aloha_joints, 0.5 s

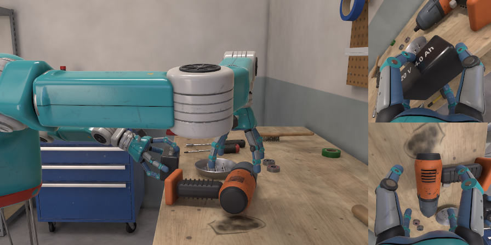R joints 62 73 -49 92 -91 97 138, 482 -408 1013, 1 0 -100, 29 96 0, 125, tips 0 -70 123, 69 0 123, 0 69 124, -70 0 123. L joints 56 13 -63 90 -161 41 -46, 497 -150 940, 54 -72 -43, -78 -62 5, 119, tips 0 69 123, 44 0 123, 0 -63 124, -44 0 122. Torso joints 460. Camera -113 -848 1247, 68 71 -20, 72 -69 0
[0.981, 0.222, -1.104, 1.570, -2.816, 0.724, -0.802, 0.94, 0.000, 0.069, 0.123, 0.044, 0.000, 0.123, 0.000, -0.063, 0.124, -0.044, 0.000, 0.122, 1.091, 1.270, -0.858, 1.598, -1.583, 1.701, 2.412, 0.99, 0.000, -0.070, 0.123, 0.069, 0.000, 0.123, 0.000, 0.069, 0.124, -0.070, 0.000, 0.123, 0.460]

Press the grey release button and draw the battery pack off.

[0.974, 0.198, -1.102, 1.522, -2.850, 0.675, -0.804, 1.00, 0.000, 0.074, 0.122, 0.049, 0.000, 0.123, 0.000, -0.068, 0.124, -0.048, 0.000, 0.122, 1.015, 1.238, -0.894, 1.588, -1.651, 1.611, 2.413, 1.00, 0.000, -0.071, 0.123, 0.069, 0.000, 0.123, 0.000, 0.069, 0.123, -0.070, 0.000, 0.123, 0.459]
